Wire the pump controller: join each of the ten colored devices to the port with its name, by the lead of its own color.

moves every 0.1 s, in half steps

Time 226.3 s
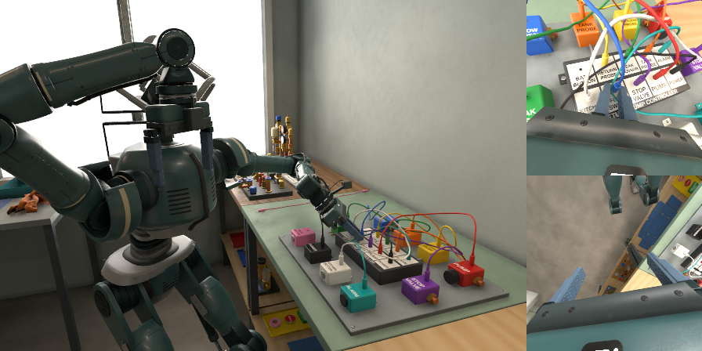C515 R464544395501600500555499583110e399512365 L572616475570569482476500403015e534581559

L506486498
L506486498502500502500
hold
hold
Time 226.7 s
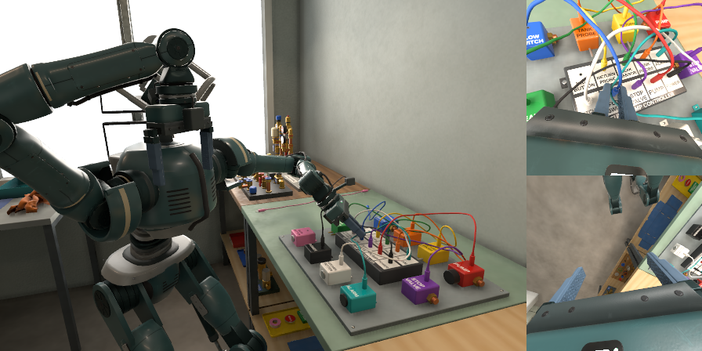C515 R464544395501600500555499583110e399512365 L573614474569570483475501403015e534580558

hold
hold
hold
hold
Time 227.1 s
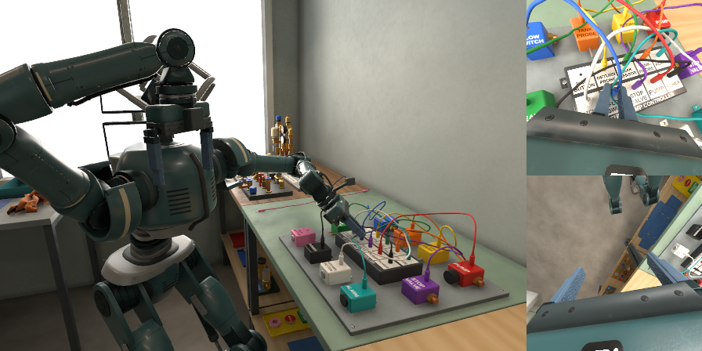C515 R464544395500600500555499583110e399512365 L573614474569570483475501403015e534580558

L500500500500500500485
hold
hold
hold
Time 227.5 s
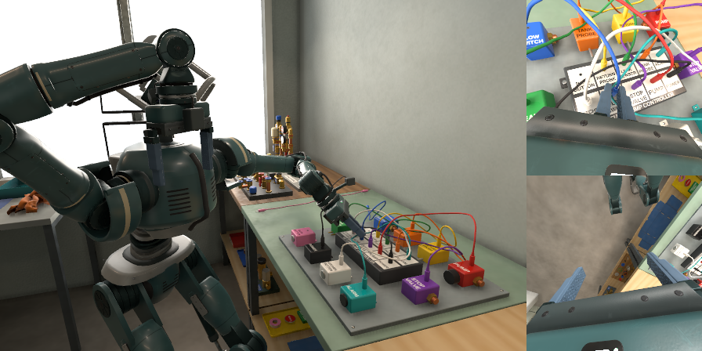C515 R464544395500600500555499583110e399512365 L573614474569570483475501403011e534580558

L500500500
hold
hold
hold
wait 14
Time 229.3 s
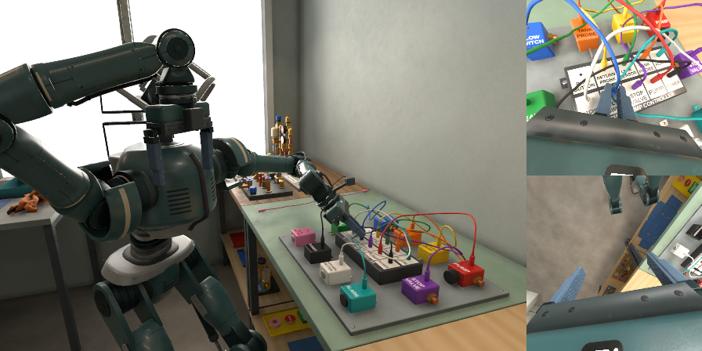C515 R464544395501600500555499583110e399512365 L573614474569570483475501403011e534580558

hold
hold
hold
hold
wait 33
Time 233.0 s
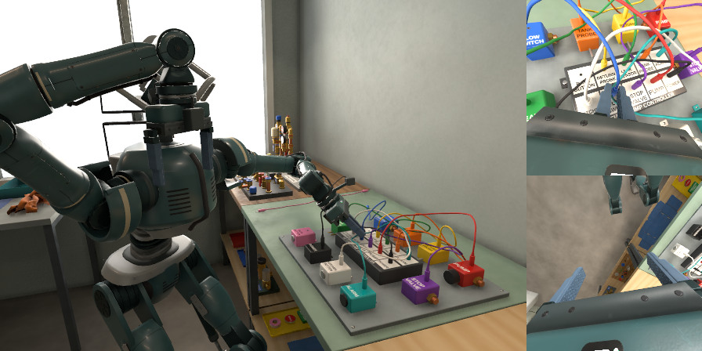C515 R464544395501600500555499583110e399512365 L573614474569570483475501403011e534580558

L500506500
L500512500
L500518500
L500524500
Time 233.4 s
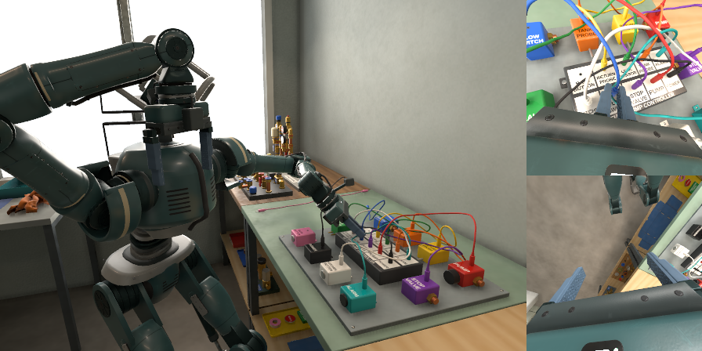C515 R464544395501600500555499583110e399512365 L573614474570569483475500403011e534580558

L500526500
L500530500
hold
hold
hold
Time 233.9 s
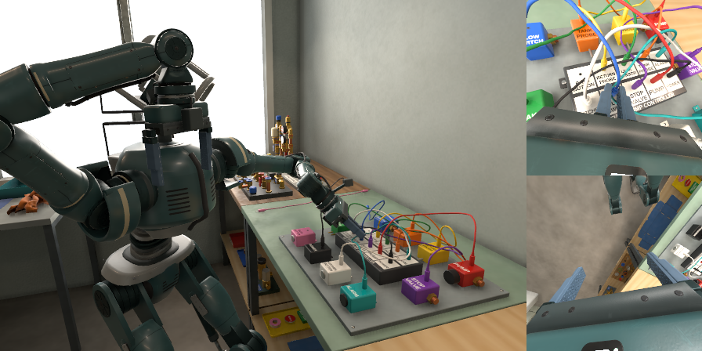C515 R464544395501600500555499583110e399512365 L573614474571568482476500403011e534581558

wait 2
L500514502500500504500
L500502502500500502500
L500498500500500500500
hold
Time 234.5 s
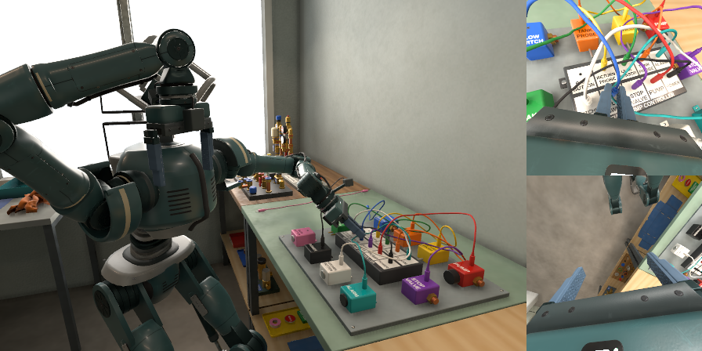C515 R465544395500600500555499583110e400512365 L573614474571568482476500403011e534581558

hold
hold
hold
hold
L500498500
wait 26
L500498500
hold
hold
hold
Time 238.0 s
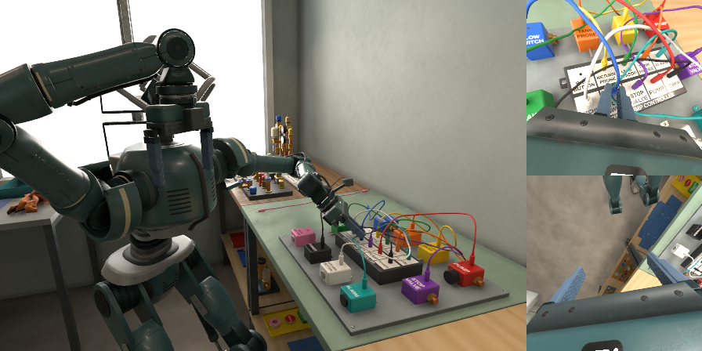C515 R465544395500600500555499583110e399512365 L573614474571568482476500403011e534581559

hold
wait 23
L500498500500498500510
L500498500500498500508
L498500500500500500503
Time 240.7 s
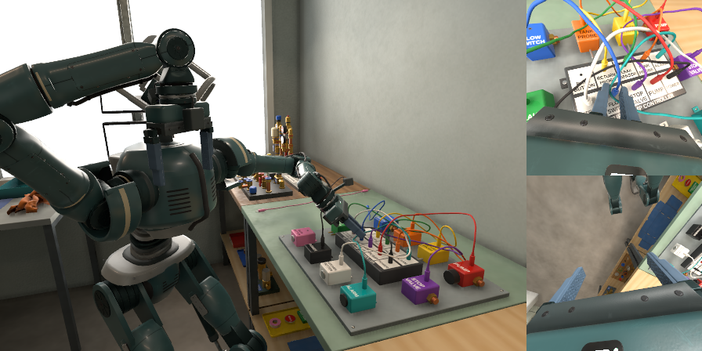C515 R464544395501600500555499583110e399512365 L573614474571568483476500403019e534581558

L496492500
L490476498
L494448494494494502500
L506418490484484501500
